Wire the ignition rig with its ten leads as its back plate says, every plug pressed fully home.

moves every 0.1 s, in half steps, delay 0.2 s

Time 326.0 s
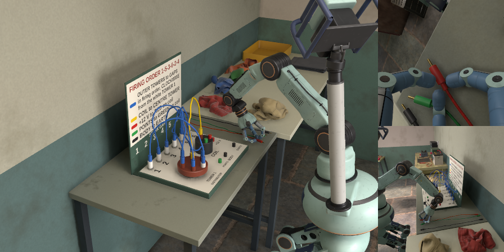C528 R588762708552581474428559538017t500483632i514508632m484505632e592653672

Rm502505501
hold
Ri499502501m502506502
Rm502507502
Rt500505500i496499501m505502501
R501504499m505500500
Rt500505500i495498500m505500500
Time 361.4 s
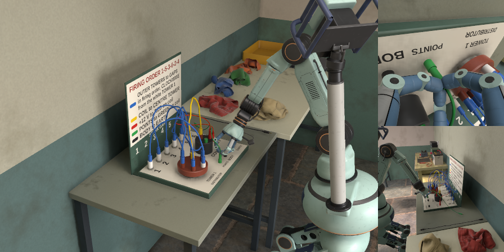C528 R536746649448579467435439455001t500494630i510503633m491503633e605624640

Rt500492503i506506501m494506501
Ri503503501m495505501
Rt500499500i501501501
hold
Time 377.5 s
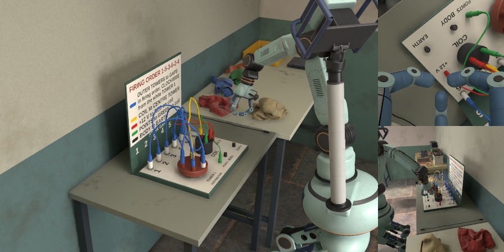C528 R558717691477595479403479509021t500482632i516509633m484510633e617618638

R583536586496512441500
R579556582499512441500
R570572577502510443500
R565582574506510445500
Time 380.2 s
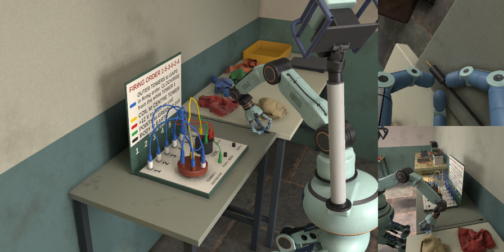C528 R600762732556579477427561531019t500482632i516506631m484507632e597662683

Rt500504500i496499501m505499500
R501506499t500504500i495499500m505499500
R500506500499500499500t500499500i499501500m505499500
Rt500499500i499501500m501500500
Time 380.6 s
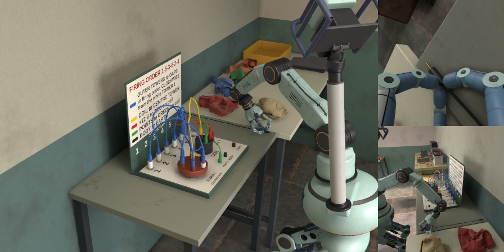C528 R600762731556579477427561531010t500487632i512505632m488505632e597662683

Rt500503498i494498496m505498496
Ri494499497
Rm504499497
hold
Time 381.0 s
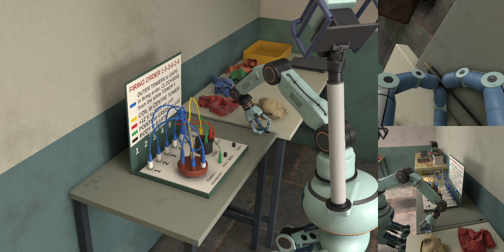C528 R600762732557579476427561530007t500487632i512504633m491504633e597663683

Ri494499497m505499497
R503490500m506498496
R501470499t500503500i493498496
R494442494500498503500i492498495m507497495
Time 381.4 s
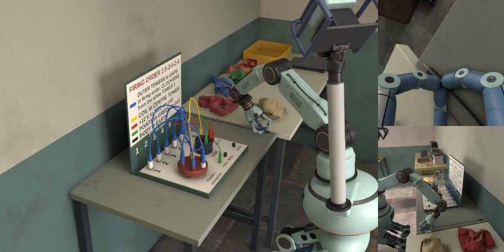C528 R600762731557579476427562530005t500489631i511504632m491504632e597663683

R486424489497498509500t500502499i491497494m508497494
R466426467493492524500t500503498m509497493
R445438441489486543500i490496493m510496492
R437452425490482554500t500503498m510496493
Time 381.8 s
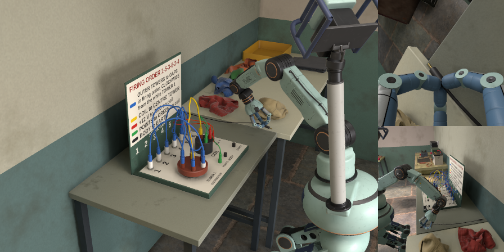C528 R599751730555580476425559529004t500491631i510504632m491504632e599655679

R438466415491482558500t500504498i489496492m511495492
R438474409492480560500i488496492m512495492
R436476408494478561500t500505498i487495491m513495491
R436476410497478561500t500505497
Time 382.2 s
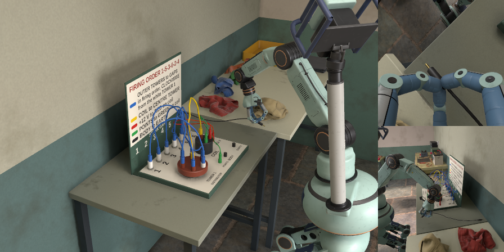C528 R586741715526593476406530516002t500493629i510503632m491503632e605637665

R436472413498480562500t500506496i486494489m515494489
R436468416500480561500t500507496i485494488
R435464418504480559500i484493488m516493488
R434466416505480561500t500508495i483493487m517493487
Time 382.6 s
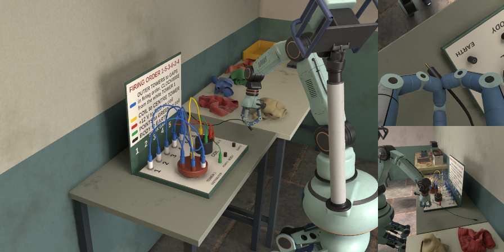C528 R571736696487596475401487499002t500493630i510503632m491503632e612624650

R435470418508480561500
R432482418509482559500t500509494m518492485
R432496418509486556500
R447522434509490542500i482492485
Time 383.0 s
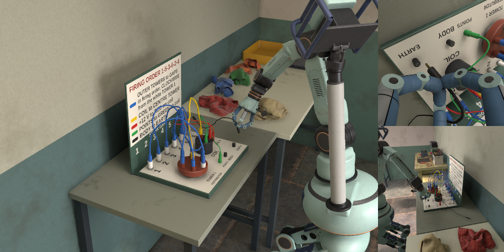C528 R556728678451583474417446483001t500494630i509503633m491503633e619618638

R467548457506496525500
R484556479
R494548492
R499530499t500506496i485494489m515493489
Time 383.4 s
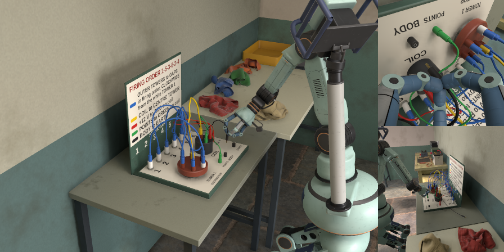C528 R544732664430567475439426473001t500494630i509503633m491503633e616619639

Rt500505497i487494490m514494490
hold
hold
hold
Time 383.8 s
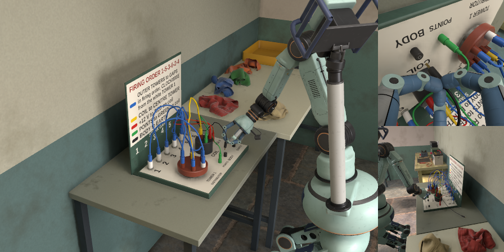C528 R543738663429566474440425474001t500494630i509503633m491503633e611622643

hold
hold
hold
hold
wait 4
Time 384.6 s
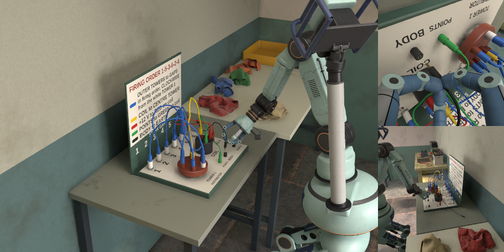C528 R543738663429566474440425474001t500494631i509503633m491503633e612622643

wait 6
R500502500500498494500
R497506500498498487500
R496508501498500482500
R496508501497500480500
R496506501498500482500
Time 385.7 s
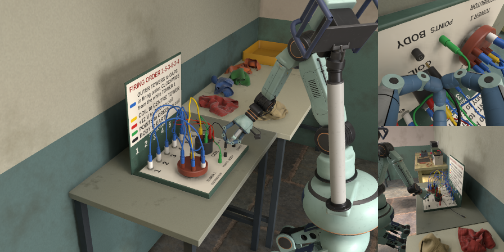C528 R543739663432569474437427473001t500494631i509503633m491503633e611622643

R496506501500500486500
R497502500500500492500
hold
hold
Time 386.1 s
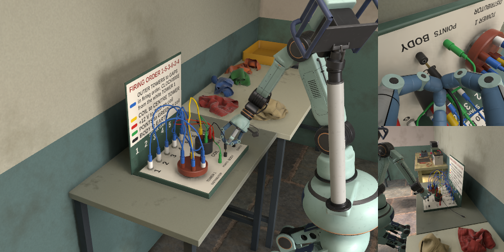C528 R542741663442577473428436474001t500494631i509503633m491503633e610622642

hold
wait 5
R504500499503500506500
R510500496504500510500
R513500496504500513500
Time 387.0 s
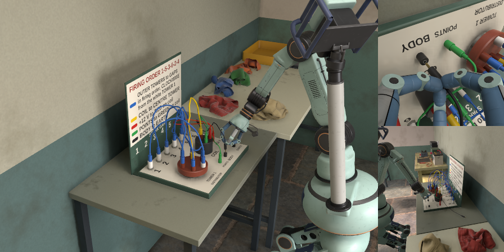C528 R542741663443578473427437474001t500494631i509503633m491503633e610622642

R511502497504500513500
R504504499
R497506500
R496506501
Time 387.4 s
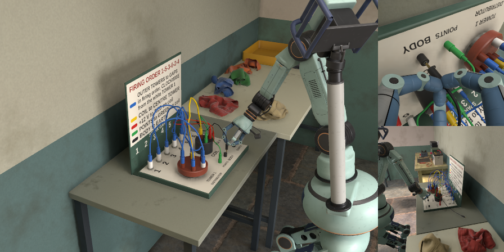C528 R544741662437574475432432472001t500494631i509503633m491503633e612621642

R496506501
R494506500
R494506500
R497506500
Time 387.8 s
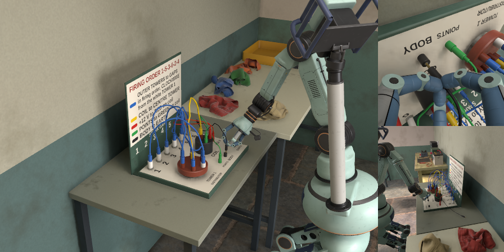C528 R543742663436573475433431472001t500494631i509503633m491503633e611622643

R500504500
R503504500
R503506500t500507495i485494488m516493488
Rt500508495i483493487m517492487
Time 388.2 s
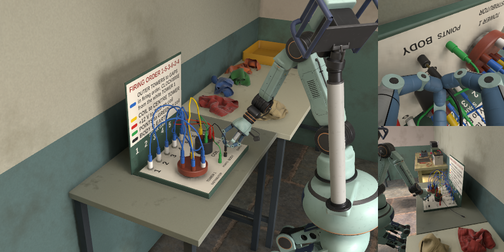C528 R543743663436573475433431472001t500494631i509503633m491503633e610622643

Rt500509494i482492485m518491485
hold
hold
hold
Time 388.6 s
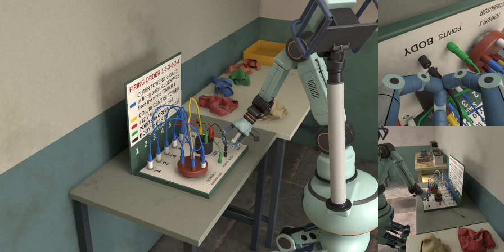C528 R543743663436573475433431472001t500494631i509503633m491503634e610622643

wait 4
R501508499
R501512499
R500516500
R500516500
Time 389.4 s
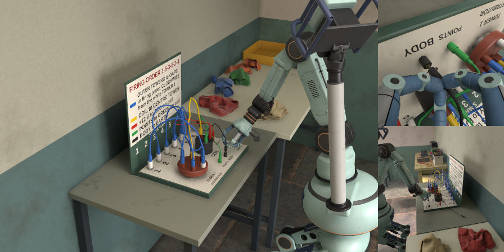C528 R543744663436573475433431472001t500495631i509504634m491504634e609623644

R500516500m519490485
R499520499
R499522499
R499522499
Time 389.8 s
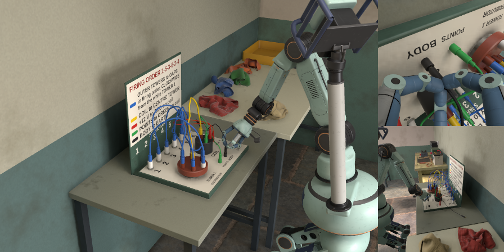C528 R543745663436572475433431472001t500496630i509505633m491504634e609623645

R500518497
hold
hold
R500506497
R500498497
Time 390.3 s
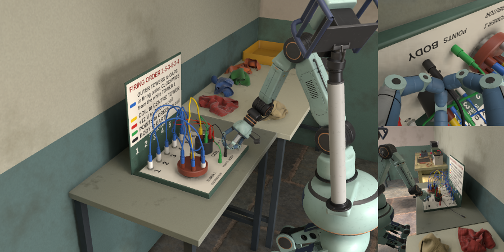C528 R543746663435572476433431472001t500496630i510506633m491505633e608624646

R500498497m519490484
hold
Rt500509493i481491484m519490484
hold
Rt500508493m519491484
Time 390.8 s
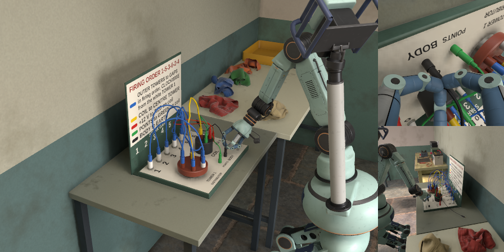C528 R543746663436573475433431472001t500495631i509504634m491504634e608624645

Rt500504496i487494489m514494489
Rt500495500i497500495m503500495
Rt500489502i504504499m496504499
Ri506505499m495505499
Rt500492503i506505501m495506500
Rt500497501i503502501m496503500
Rm499501500
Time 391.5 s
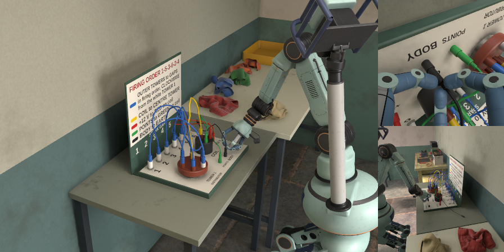C528 R543746662436573475433431472013t500485632i513507632m487507632e608624645

hold
hold
R511486505t500498500i501501500m499500501
R523472514m499501501
R529452531504498499500m499501500
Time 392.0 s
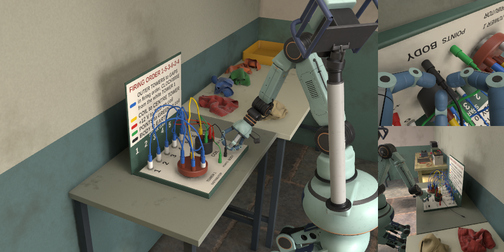C528 R543746663436573475433431472018t500483633i515508633m485509632e608624645

R523440548508492494500
R502436569518482487500
R476442588531470480500
R459454602538464475500
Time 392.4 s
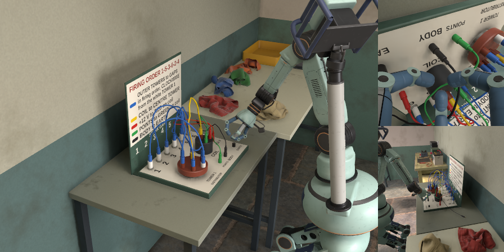C528 R549735670439576476432435466021t500482633i516509633m485509633e615619641

R453472603539462477500
R449486601541460478500
R445496603544458478500
R446502604544458478500
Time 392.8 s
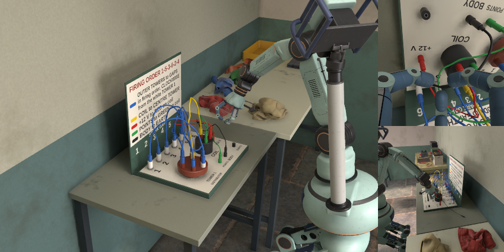C528 R542727689457588483435456438021t500482633i516509633m484510633e612621643

R449506598542460480500
R451510597544460481500
R452512595545460482500
R455520595545460482500
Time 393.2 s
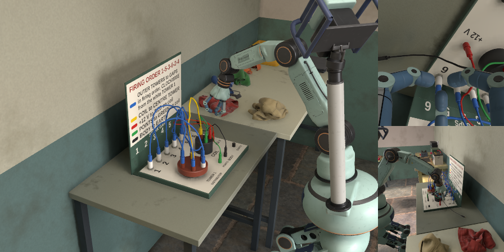C528 R531727715476597505458494410021t500481633i516509633m484510633e601631652

R456530591546462481500
R457544587546462481500
R462554580546464481500
R466564573546466481500
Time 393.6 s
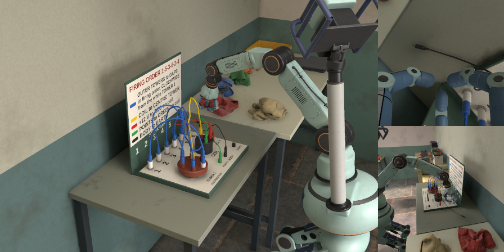C528 R522731736485594531486529405021t500481633i516509633m484510633e591642659

R470572566545470482500
R475576548534478488500
R484576531520486494500
R493566516510494496500
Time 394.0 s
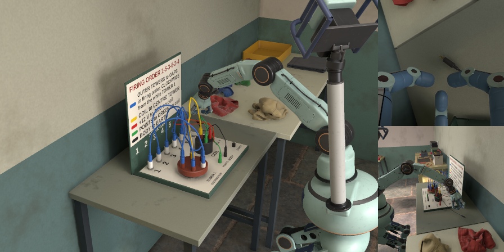C528 R515742751488584553510555417021t500481633i516509633m484510633e583655664

R499548504
R499528499
hold
hold
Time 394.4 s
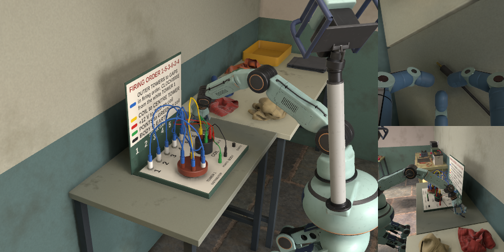C528 R513755756487579560517561423021t500481633i516509633m484510633e578665667

hold
R504516501
R506530503500502500500
R506534503
R501530501
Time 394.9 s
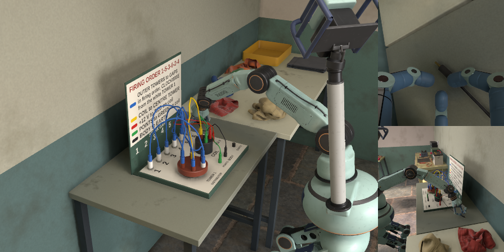C528 R513757756487579560517562423021t500481633i516509633m484510633e578666668

R500518500
Rm499501501
hold
Ri501503501m499503502
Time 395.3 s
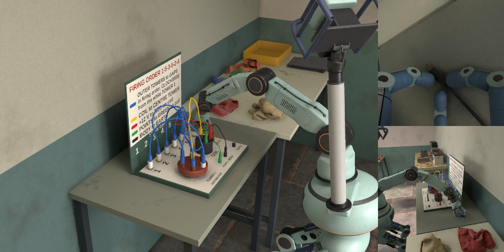C528 R514762756487579560516562423019t500481633i516507632m485507632e577668668

Rt500506500i496500501m504500502
R500508503m504500501
R500506503i495500501m504499501
Rt500505500i494499500m505499500
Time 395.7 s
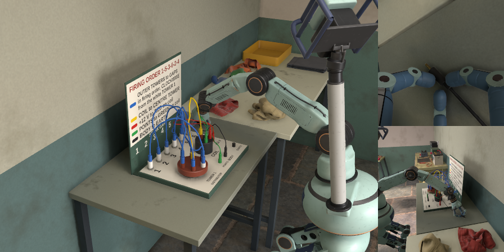C528 R514762756487579560517561423016t500484633i515506633m485506633e577668668

Rt500505500i495499500m505499500
R501508501t500500499i499501500m505499500
Rt500502498i496499497m504499497
Rt500503497i494497495m506497495
